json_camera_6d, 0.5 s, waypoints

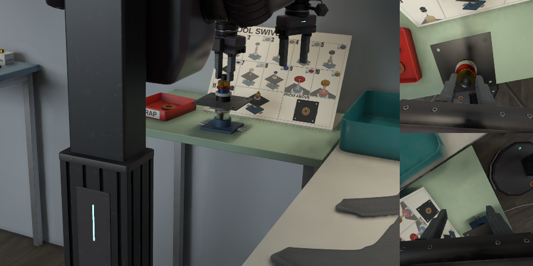R 252 -196 1638, -3 95 31, -76 18 -62, 70. L 71 -166 1767, -3 95 32, 74 24 -63, 32. Base. Camera 560, 3 -95 -32
{"right": {"position": [0.252, -0.196, 1.638], "rotation": [0.644, 0.255, -0.721, -0.765, 0.183, -0.618], "gripper": 0.070}, "left": {"position": [0.071, -0.166, 1.767], "rotation": [0.674, -0.221, 0.705, 0.738, 0.237, -0.632], "gripper": 0.032}, "base": [0.000, 0.000, 0.000]}

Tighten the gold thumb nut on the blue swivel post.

{"right": {"position": [0.252, -0.195, 1.639], "rotation": [0.644, 0.255, -0.721, -0.765, 0.182, -0.618], "gripper": 0.070}, "left": {"position": [0.065, -0.187, 1.762], "rotation": [0.674, -0.220, 0.705, 0.738, 0.235, -0.632], "gripper": 0.070}, "base": [0.000, 0.000, 0.000]}
